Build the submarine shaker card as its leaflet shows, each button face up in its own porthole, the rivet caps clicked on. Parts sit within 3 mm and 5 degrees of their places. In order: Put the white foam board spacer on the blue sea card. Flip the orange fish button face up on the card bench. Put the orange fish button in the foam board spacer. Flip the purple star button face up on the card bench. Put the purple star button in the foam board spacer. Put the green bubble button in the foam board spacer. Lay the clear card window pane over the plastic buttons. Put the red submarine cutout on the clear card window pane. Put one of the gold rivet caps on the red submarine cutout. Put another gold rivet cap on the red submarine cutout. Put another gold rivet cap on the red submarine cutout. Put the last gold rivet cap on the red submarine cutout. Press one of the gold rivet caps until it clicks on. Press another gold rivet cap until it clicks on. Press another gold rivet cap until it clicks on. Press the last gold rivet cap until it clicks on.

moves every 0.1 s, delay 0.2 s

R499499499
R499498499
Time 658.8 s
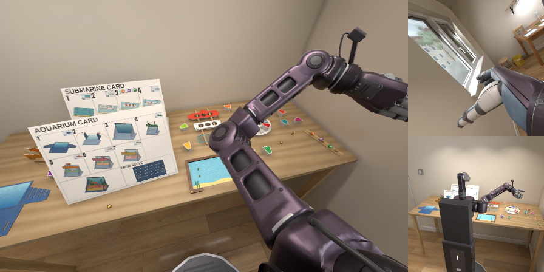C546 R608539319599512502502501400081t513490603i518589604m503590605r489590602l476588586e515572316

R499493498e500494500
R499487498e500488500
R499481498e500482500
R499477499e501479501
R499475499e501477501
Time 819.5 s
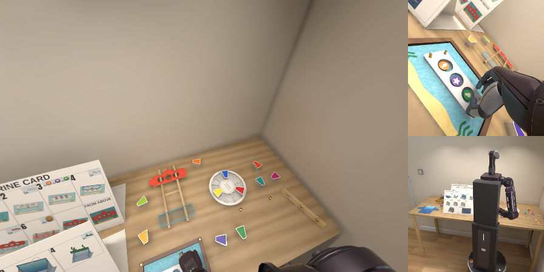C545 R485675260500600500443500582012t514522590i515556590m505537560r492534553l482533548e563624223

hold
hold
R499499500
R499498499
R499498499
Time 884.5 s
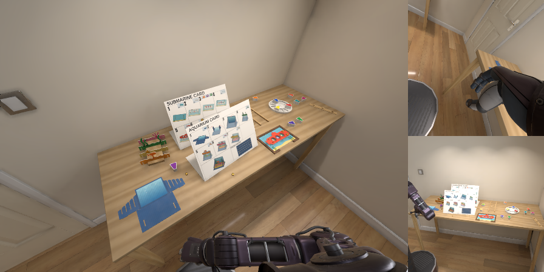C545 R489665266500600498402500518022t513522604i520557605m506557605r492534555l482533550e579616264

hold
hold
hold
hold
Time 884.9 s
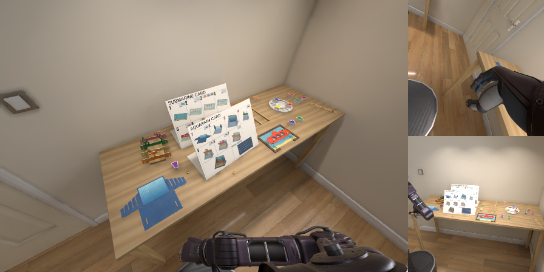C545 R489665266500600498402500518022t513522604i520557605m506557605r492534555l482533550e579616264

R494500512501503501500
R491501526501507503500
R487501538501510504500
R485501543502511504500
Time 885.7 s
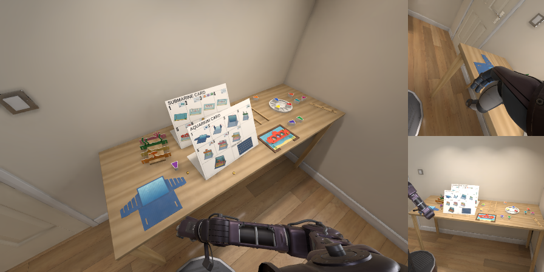C546 R482666284493600501406493534022t513522604i520557605m506557605r492534555l482533550e574618268

R487500544502516504500
R490500543502516504500
R492500541502516504500
R494500537501516503500
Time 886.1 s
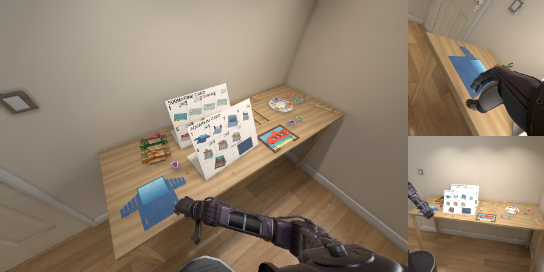C546 R477666303487599505416486553022t513522604i520557605m506557605r492534555l482533550e566621270

R496500534500517502500e482506501
R498500532500517502500e482505501
R499500530500517501500e481505500
R500500527500517500500
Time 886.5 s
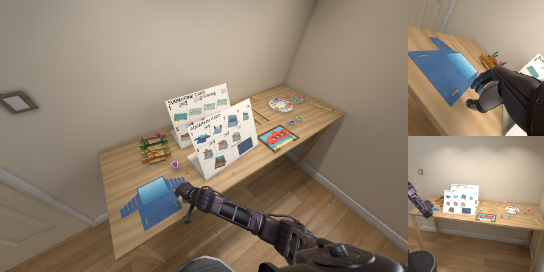C546 R474666320484598509431482570022t513522604i520557605m506557605r492534555l482533550e558623271

R500500526499517500500
R500500524498517500500
R500499523498517499500
R501500522498516499500
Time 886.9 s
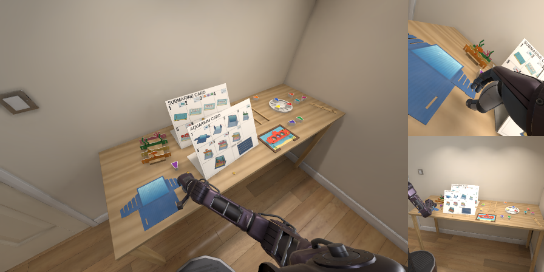C546 R475666332486598512451482585022t513522604i520557605m506557605r492534555l482533550e550625271

R500500521497516499500
R500501519497516498500
R500502518496516497500
R500503516496516497500
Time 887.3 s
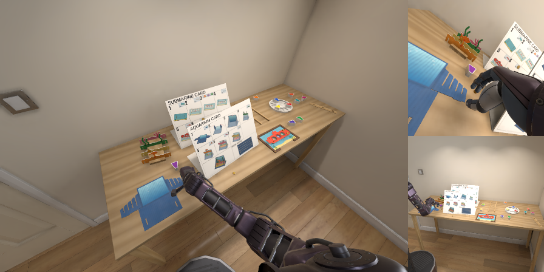C546 R476666341489599511472487595022t513522604i520557605m506557605r492534555l482533550e541626273

R500505515496516498500
R501506514496516498500
R501507512496516498500
R501508510496515498500e483490515
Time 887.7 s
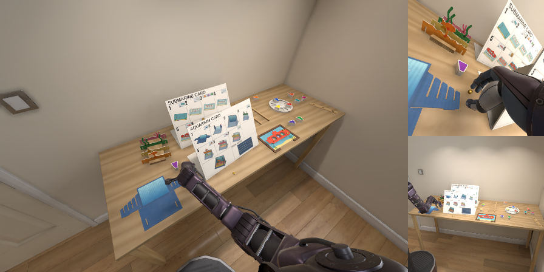C546 R476668348494600506495493600022t513522604i520557605m506557605r492534555l482533550e530624276

R501507508497511498500e490490515
R501504505498507498500e494492512
R500502502499504499500
hold
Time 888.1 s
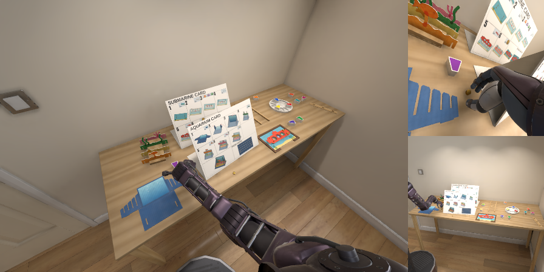C546 R477671353498600502515499599022t513522604i520557605m506557605r492534555l482533550e523620281

hold
hold
hold
R500504505e500496507
R501509510e500492514
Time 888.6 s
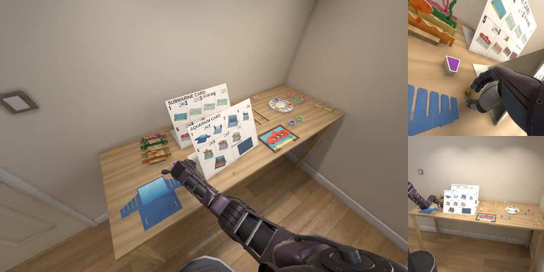C546 R477672353499600501518500598022t513522604i520557605m506557605r492534555l482533550e522619282

R501511510e499491514
R500511507e497493510
R500510503e497495506
R500508500e498496504
